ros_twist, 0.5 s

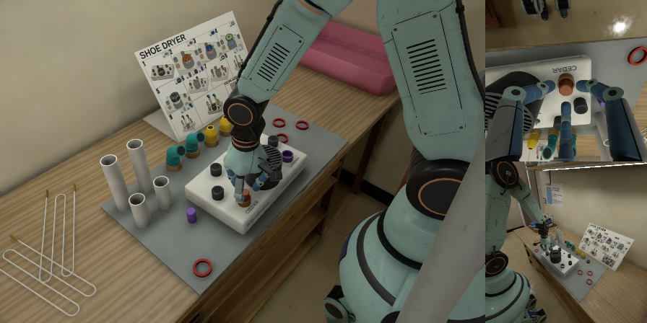R 345 88 115, 2 -1 -100, 59 80 0, 38, tips 0 -28 146, 23 13 147, -23 13 147. Base. Camera 2 531 756, 44 -56 -70, -78 -62 1

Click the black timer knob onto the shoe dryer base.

twist: {linear: {x: 0.078, y: -0.097, z: 0.133}, angular: {x: -0.01, y: 0.00, z: 0.05}}
gripper: {position: 0.052}
thumb: {thumb_x: 0.000, thumb_y: 0.003, thumb_z: 0.000}
index: {index_x: -0.002, index_y: -0.002, index_z: 0.002}
middle: {middle_x: 0.003, middle_y: -0.002, middle_z: 0.002}
cmd_vel: {linear: {x: 0.000, y: 0.000}, angular: {z: 0.000}}
